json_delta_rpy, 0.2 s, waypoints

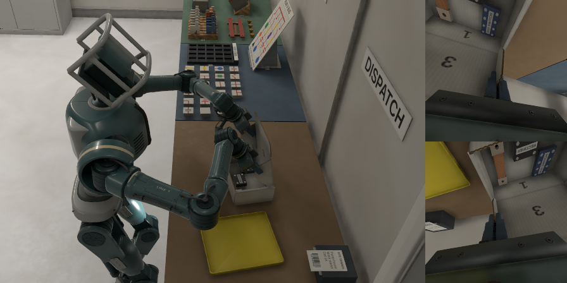R 544 -85 1066, 62 4 -79, -6 100 1, 3. L 556 124 1065, 61 10 -79, -18 98 -1, 2. Base. Camera 241 -1133 2125, 10 75 -66, 99 -10 3

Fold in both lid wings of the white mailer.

{"right": {"position": {"x": -12.7, "y": 1.9, "z": -12.0}, "rotation": {"roll": 1.9, "pitch": -6.0, "yaw": -3.4}, "grip": 0.04}, "left": {"position": {"x": -12.1, "y": -3.6, "z": -7.0}, "rotation": {"roll": -0.3, "pitch": -6.6, "yaw": 1.8}}}
